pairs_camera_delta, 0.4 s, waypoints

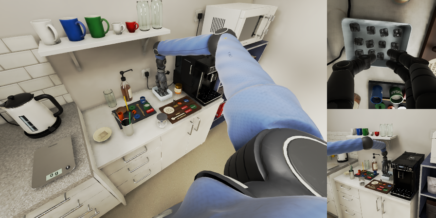R -21 -172 1136, -1 69 72, 56 61 -57, 24, tips 0 -24 176, 15 22 178, -15 23 178. Base. Head -34 44. Camera 743, 0 -72 -69

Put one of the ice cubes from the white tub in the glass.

position x=+18 y=+15 z=+32 rotation rx=-2.6 ry=+0.8 rz=-0.4 grip=+1 thumb thumb_x=+0 thumb_y=+0 thumb_z=+0 index index_x=+0 index_y=+0 index_z=+0 middle middle_x=+0 middle_y=+0 middle_z=+0 | base forward=+0 left=+0 turn_left=+0.0 | head pan=+0.1 tilt=-0.1
